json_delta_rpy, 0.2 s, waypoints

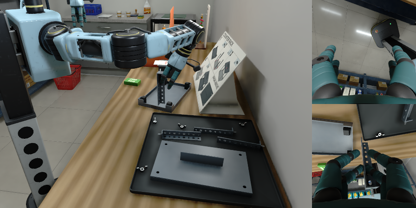R 410 -369 1019, -29 28 -92, -80 -60 7, 14, tips 19 -16 131, 19 15 131, -19 7 129, -19 -7 128. L 312 270 1173, 0 0 -100, -48 -88 0, 112, tips 19 66 131, 19 -66 131, -19 -66 131, -19 66 131. Base. Camera -140 -1043 1404, 52 70 -49, 81 -59 0

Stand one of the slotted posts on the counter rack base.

{"right": {"position": {"x": 4.3, "y": 9.2, "z": 4.0}, "rotation": {"roll": -1.0, "pitch": -12.2, "yaw": 29.7}, "thumb": {"thumb_x": 0.0, "thumb_y": 0.4, "thumb_z": -0.1}, "index": {"index_x": 0.0, "index_y": 0.3, "index_z": 0.1}, "middle": {"middle_x": 0.0, "middle_y": -13.4, "middle_z": -7.5}, "ring": {"ring_x": 0.0, "ring_y": 13.4, "ring_z": -7.3}}, "left": {"position": {"x": -0.5, "y": 0.3, "z": -0.1}, "rotation": {"roll": -0.1, "pitch": 0.0, "yaw": 0.0}}, "base": {"forward": 0.1, "left": -0.5, "turn_left": 0.0}}
